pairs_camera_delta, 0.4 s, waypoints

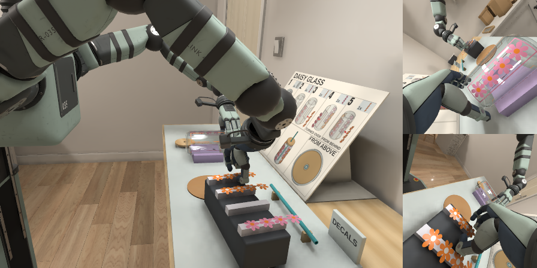R 72 93 587, -5 94 33, -29 -33 90, 23, tips 13 15 91, 14 64 91, 5 36 62, -8 34 56. L 81 20 854, 1 100 8, -22 -8 97, 75, tips 13 5 105, 17 -83 105, 3 -83 105, -10 -83 102. Base. Camera 356, 3 -95 -32

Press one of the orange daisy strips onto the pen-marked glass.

R: position x=+0 y=+0 z=+0 grip=-1 thumb thumb_x=+0 thumb_y=-1 thumb_z=+1 index index_x=+0 index_y=+1 index_z=+0 middle middle_x=+0 middle_y=+0 middle_z=-1 ring ring_x=+0 ring_y=+0 ring_z=+0 | L: position x=+0 y=-1 z=-1 rotation rx=+9.9 ry=-0.3 rz=+1.8 grip=+1 thumb thumb_x=+0 thumb_y=+1 thumb_z=+0 index index_x=+0 index_y=-1 index_z=+0 middle middle_x=+0 middle_y=+1 middle_z=+0 ring ring_x=+0 ring_y=+0 ring_z=+0 | base forward=+0 left=+0 turn_left=+0.0
